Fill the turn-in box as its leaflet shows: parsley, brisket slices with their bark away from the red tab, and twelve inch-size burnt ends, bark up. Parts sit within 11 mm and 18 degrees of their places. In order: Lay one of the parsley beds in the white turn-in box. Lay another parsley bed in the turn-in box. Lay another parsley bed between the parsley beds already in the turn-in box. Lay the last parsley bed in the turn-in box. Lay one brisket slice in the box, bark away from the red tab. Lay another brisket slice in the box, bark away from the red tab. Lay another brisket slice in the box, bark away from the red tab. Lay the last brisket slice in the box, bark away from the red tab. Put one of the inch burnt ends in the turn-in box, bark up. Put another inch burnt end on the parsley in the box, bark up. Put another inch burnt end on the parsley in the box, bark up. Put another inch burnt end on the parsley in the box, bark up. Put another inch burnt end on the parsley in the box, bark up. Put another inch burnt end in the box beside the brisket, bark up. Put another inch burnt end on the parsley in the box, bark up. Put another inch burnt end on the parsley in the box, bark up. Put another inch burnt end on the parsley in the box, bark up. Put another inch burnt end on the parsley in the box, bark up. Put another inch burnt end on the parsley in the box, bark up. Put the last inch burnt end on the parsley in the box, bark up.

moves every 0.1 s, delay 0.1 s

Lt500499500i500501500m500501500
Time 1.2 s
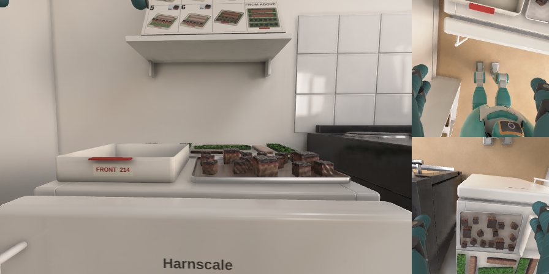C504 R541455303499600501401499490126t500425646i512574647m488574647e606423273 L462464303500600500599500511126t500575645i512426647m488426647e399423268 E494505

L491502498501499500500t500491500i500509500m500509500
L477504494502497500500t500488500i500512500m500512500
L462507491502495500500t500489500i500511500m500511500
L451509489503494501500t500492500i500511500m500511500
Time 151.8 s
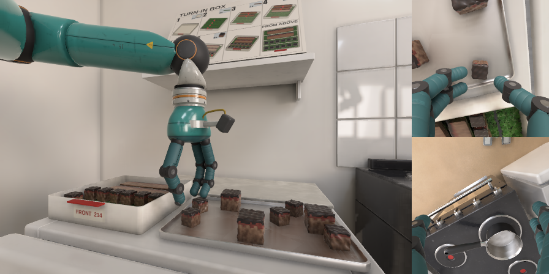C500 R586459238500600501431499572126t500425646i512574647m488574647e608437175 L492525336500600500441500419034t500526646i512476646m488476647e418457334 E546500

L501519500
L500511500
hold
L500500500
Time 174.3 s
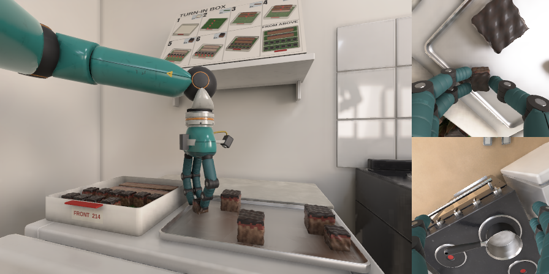C500 R586459238500600501431499572126t500425646i512574647m488574647e608437175 L496531352500600500548500412020t500518645i512481646m488482646e424461337 E546500

hold
L500487500
L499476500
L496474499501502501500
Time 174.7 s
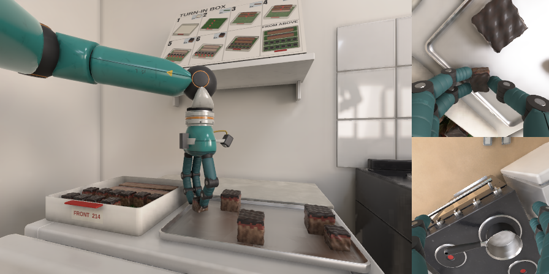C500 R586459238500600501431499572126t500425646i512574647m488574647e608437175 L496527352500600500548500412019t500518645i512481646m488483646e423460337 E546500

L492479497500505501500
L484484494500512500500
L474488490500519500500
L464492487500525500500
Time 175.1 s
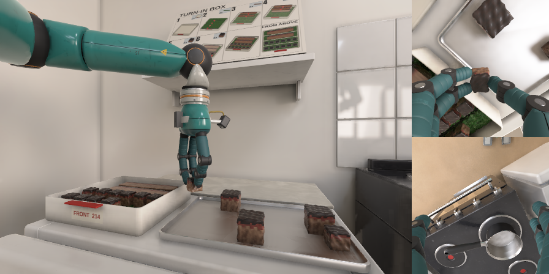C500 R586459238500600501431499572126t500425646i512574647m488574647e608437175 L489518349500600501532501405019t500518645i512481646m488483646e416455332 E546500

L457496485500530500500
L454499483499533500500e463479463
L455500483499533500500
L463500487500527500500
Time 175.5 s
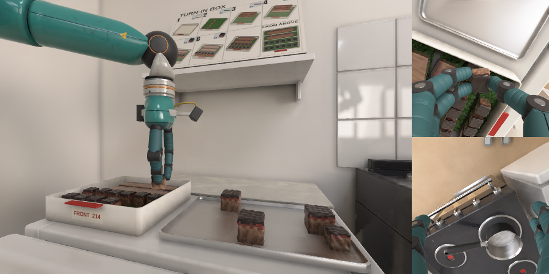C500 R586459238500600501431499572126t500425646i512574647m488574647e608437175 L469517342500600500485500401019t500518645i512481646m488483646e400446317 E546500

L474500491500519501500
L487500495500510501500
hold
hold
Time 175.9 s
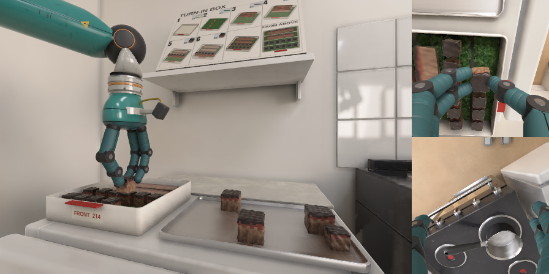C499 R586459238500600501431499572126t500425646i512574647m488574647e608437175 L462517339500600501468501405019t500517645i512481646m488483646e396443310 E546500

L500500501499500500500
hold
L500500500
hold
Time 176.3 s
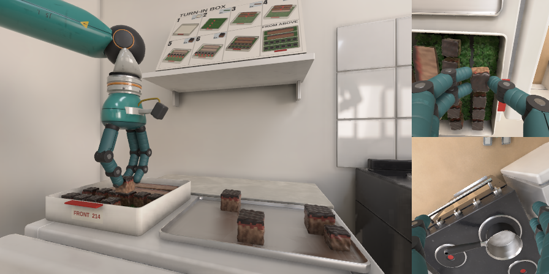C500 R586459238500600501431499572126t500425646i512574647m488574647e608437175 L462517340500600500468500405019t500517645i512481646m488483646e396443310 E546500

hold
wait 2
L500510500
L500519500
L500522499
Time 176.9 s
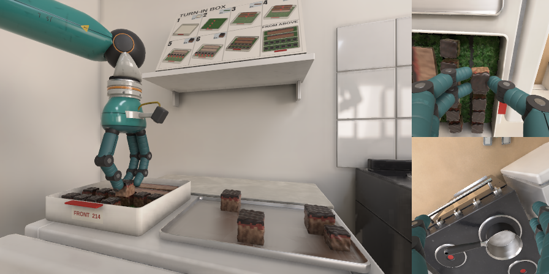C500 R586459238500600501431499572126t500425646i512574647m488574647e608437175 L462522340500600500468500405019t500517645i512481646m488483646e397444311 E546500

L500520499
L500512499t500499500i500501500m500501500
L500504500t500503500i500499500m500498500
Lt500505500i500497500m500496500
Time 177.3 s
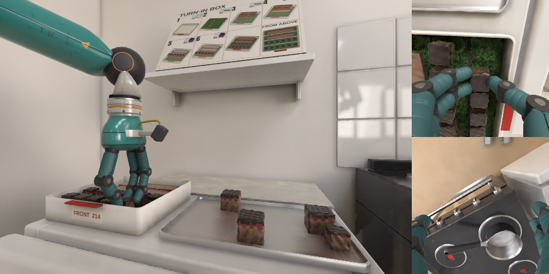C500 R586459238500600501431499572126t500425646i512574647m488574647e608437175 L462527339500600500468500405020t500518645i512481646m488482647e398444312 E546500

Lt500505500m500496500
Li500498500
Lt500503501
hold
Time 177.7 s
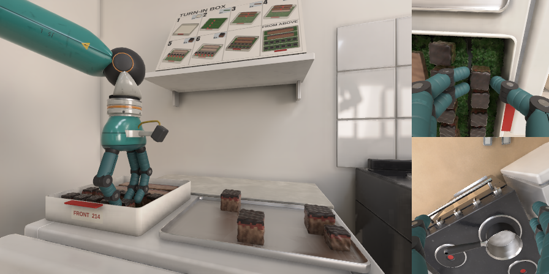C500 R586459238500600501431499572126t500425646i512574647m488574647e608437175 L462527340500600500468500405027t500522645i512478646m488478647e398444312 E546500

hold
L501490499500499500500t500503501
L504482498500497500500t500506501i500497500m500497500
L512484497500493500500t500504500
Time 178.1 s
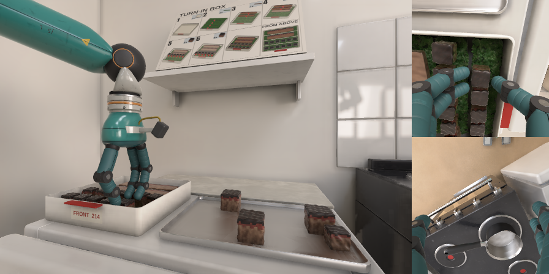C500 R586459238500600501431499572126t500425646i512574647m488574647e608437175 L463523339500600500470500405030t500525646i512478646m488478647e397444312 E546500

L523492495500487500500t500501500
L539497491500477500500
L551500487500469500500
L558502485500465500500
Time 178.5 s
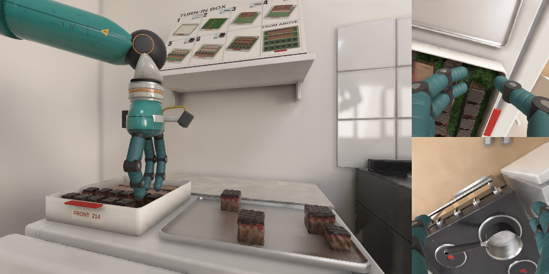C500 R586459238500600501431499572126t500425646i512574647m488574647e608437175 L479521335500600500501500400034t500526646i512475646m488475647e406449324 E546500

L561502485500463500500
L563502484500462500500e561526538
L564502483500461499500e567521530
L565500483500461499500
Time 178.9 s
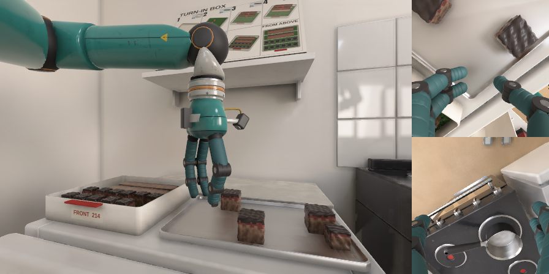C500 R586458238500600501431499572126t500425646i512574647m488574647e608436176 L506521328500600500555501416034t500526646i512475646m488475647e433461340 E546500

L565500483500461500500
L564501483500461500500
L562501484500462499500
L551500486500469499500
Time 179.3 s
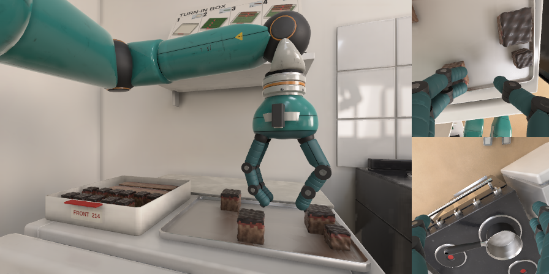C500 R586459238500600501431499572126t500425646i512574647m488574647e608437175 L534521321500600500592500461034t500526646i512475646m488475647e464467344 E546500

L537500490500477500500
L519500495500487500500
hold
L500500500
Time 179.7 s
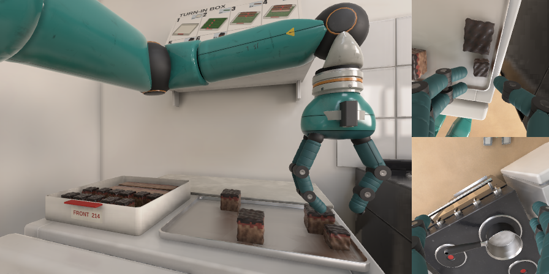C500 R586459238500600501431499572126t500425646i512574647m488574647e608437175 L544521318499600500598501482034t500526646i512475646m488475647e474468342 E546500

hold
L500501500
L500509501
L500517501
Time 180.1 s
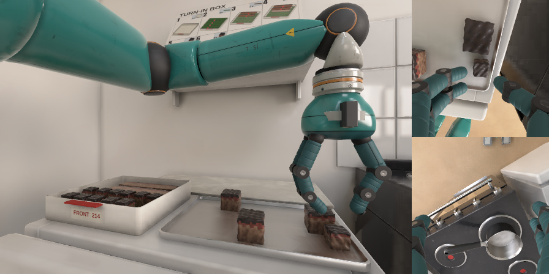C499 R586459238500600501431499572126t500425646i512574647m488574647e608437175 L544523319500600500598500481034t500526646i512475646m488475647e474469342 E546500

L500520501e498506501
L500519501
L500512501
L500504500
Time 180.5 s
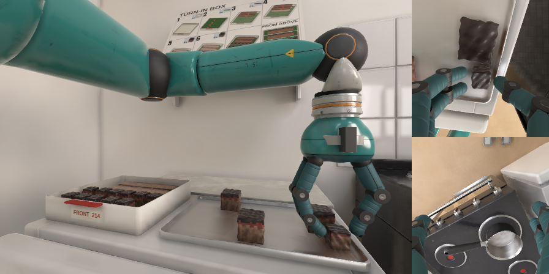C500 R586459238500600501431499572126t500425646i512574647m488574647e608437175 L544530319499600500598501481034t500526646i512475646m488475647e474472342 E546500

L500500500500500499500
Lt500496500i500503500m500504500
L500500500t500494500i500505500m500505500
Lt500494500m500505500
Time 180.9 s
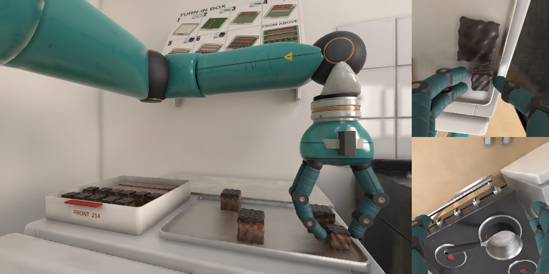C500 R586459238500600501431499572126t500425646i512574647m488574647e608437175 L544530319500600500598500481028t500523646i512477646m488478647e474472342 E546500

Lt500495500i500505500m500505500
Lt500498499i500501500m500502500
Lt500496498i500503499m500503499
Lt500496498m500503499
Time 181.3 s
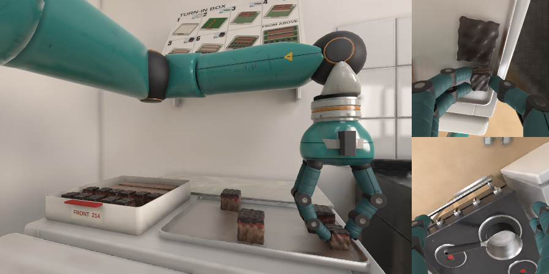C500 R586459238500600501431499572126t500425646i512574647m488574647e608437175 L544530319500600500598500481021t500519645i512481646m488481647e474472342 E546500

Lt500496499
hold
Li500502500
hold
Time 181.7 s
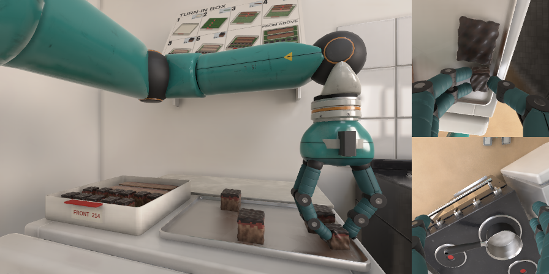C500 R586459238500600501431499572126t500425646i512574647m488574647e608437175 L544530319500600500598500481019t500517645i512481646m488482646e474472342 E546500

hold
L500488500500501500500
L498478500500502500500
L491480502500506500500
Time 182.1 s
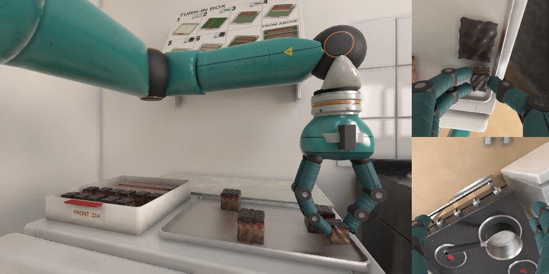C500 R586459238500600501431499572126t500425646i512574647m488574647e608437175 L544525319501600500598499480019t500517645i512481646m488482646e473470342 E546500

L482488505500512500500
L468491509500521500500
L455492511500529500500
L447492512500534500500
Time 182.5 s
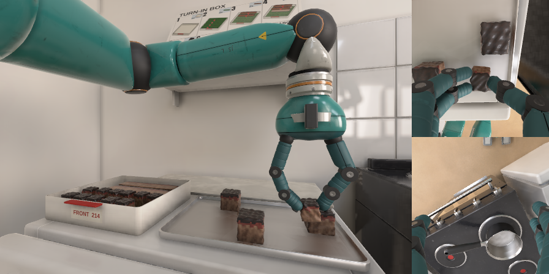C500 R586459238500600501431499572126t500425646i512574647m488574647e608437175 L531521322501600500587499452018t500517645i512481646m488482646e459467344 E546500

L443492514501537500500
L441495514501539501500
L440498515500540501500
L440499515500541501500
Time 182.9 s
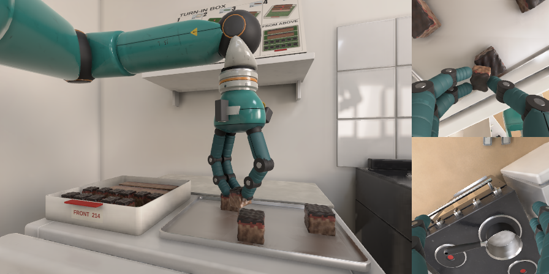C500 R586459238500600501431499572126t500425646i512574647m488574647e608437175 L505519329501600501547500412018t500517645i512481646m488482646e431461340 E546500

L440498515500541501500
L440496514500540501500
L443494514500538500500
L454496512500531500500e464479462
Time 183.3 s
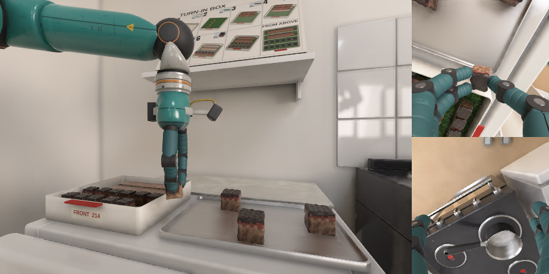C500 R586459238500600501431499572126t500425646i512574647m488574647e608437175 L479517335500600500489500401018t500517645i512481646m488482646e406448323 E546500

L467498508500523501500
L483500504500513501500
hold
L500500501
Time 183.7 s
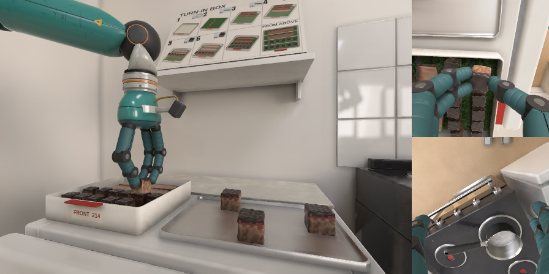C500 R586459238500600501431499572126t500425646i512574647m488574647e608437175 L470517337500600500468500405018t500517645i512481646m488482646e400445316 E546500

hold
hold
hold
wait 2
L500510500
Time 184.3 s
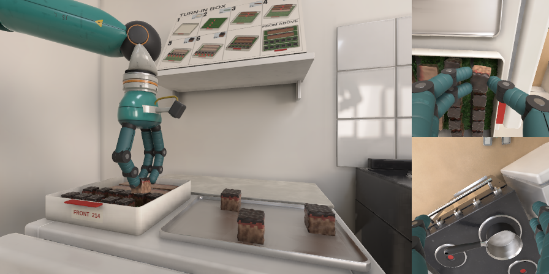C500 R586459238500600501431499572126t500425646i512574647m488574647e608437175 L470517337500600500468500405018t500517645i512481646m488482646e400445316 E546500

L499519500
L499522500
L499520500
L499512500t500499500i500501500m500501500
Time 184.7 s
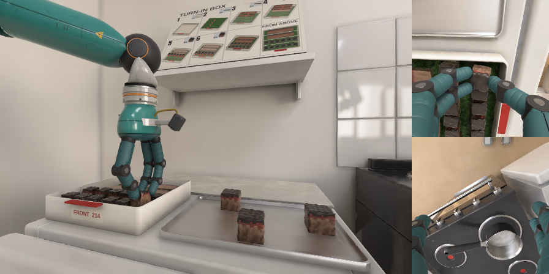C500 R586459238500600501431499572126t500425646i512574647m488574647e608437175 L470524337500600500468500405018t500517645i512482646m488482646e401446318 E546500

Lt500503500i500499500m500498500
L500500500t500505500i500497500m500496500
Lt500505500
Lt500504500
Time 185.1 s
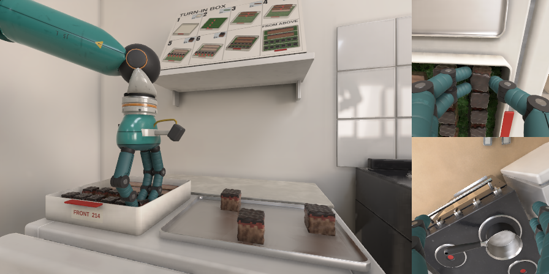C500 R586459238500600501431499572126t500425646i512574647m488574647e608437176 L470526337500600500468500405024t500521645i512480647m488480647e401446318 E546500

Lt500502500
Lt500501501
Lt500501501
hold
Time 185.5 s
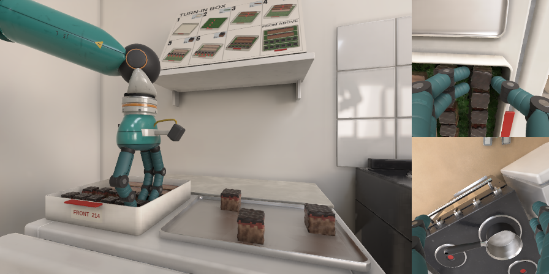C500 R586459238500600501431499572126t500425646i512574647m488574647e608437175 L470526337500600500468500405027t500522645i512479647m488478646e401446318 E546500

hold
L500489500t500504500i500497500m500497500
L500476501t500506500i500496500m500496500
L500468505t500513500i500488500m500488500
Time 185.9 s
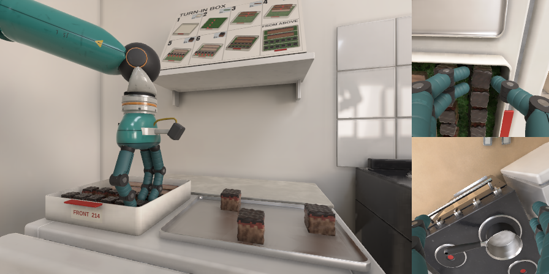C500 R586459238500600501431499572126t500425646i512574647m488574647e608437175 L470521337500600500468500405032t500526646i512477647m488476646e401445316 E546500

L500465509t500518500i500481500m500481500
L501464513t500523500i500475500m500475500
L501464515t500520500i500479500m500479500
L501465515
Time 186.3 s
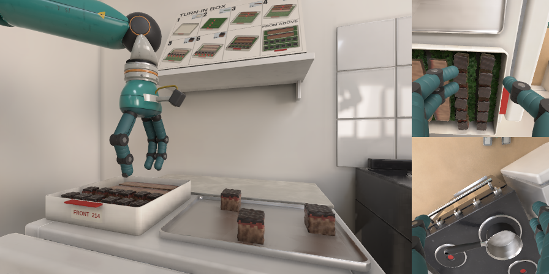C500 R586459238500600501431499572126t500425646i512574647m488574647e608437176 L470507341500600500468500405073t500545646i512456647m488456647e400445316 E546500

L501466515
L501471514
L501477511
L501487506
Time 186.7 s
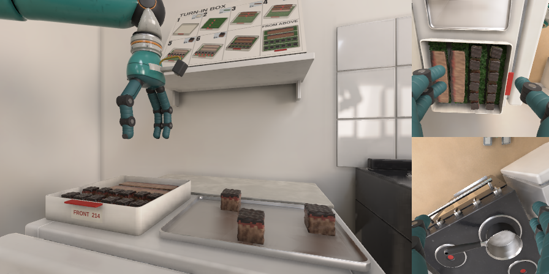C500 R586459238500600501431499572126t500425646i512574647m488574647e608437175 L470494348500600500468500405090t500554646i512448647m488447647e403446319 E546500

hold
L500500500
hold
hold
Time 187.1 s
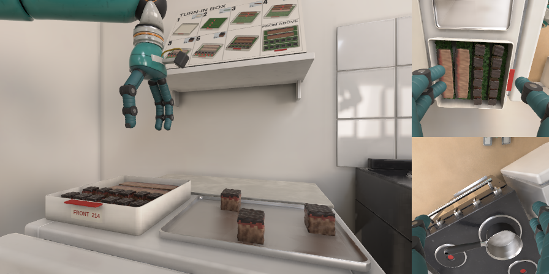C500 R586459238500600501431499572126t500425646i512574647m488574647e608437176 L470491348500600500468500405090t500554646i512447647m488447647e403446319 E546500

hold
hold
hold
hold
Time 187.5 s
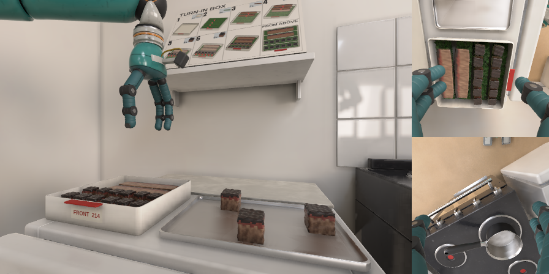C500 R586459238500600501431499572126t500425646i512574647m488574647e608437175 L470491348500600500468500405090t500554646i512447647m488447647e403446319 E546500

hold
hold
hold
hold
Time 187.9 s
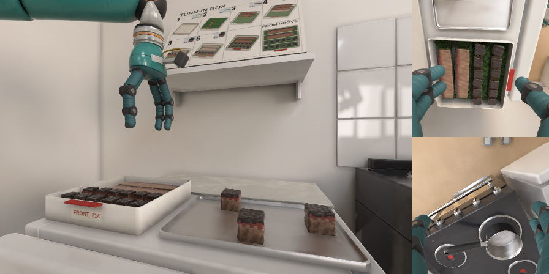C500 R586459238500600501431499572126t500425646i512574647m488574647e608437175 L470491348500600500468500405090t500554646i512447647m488447647e403446319 E546500

done
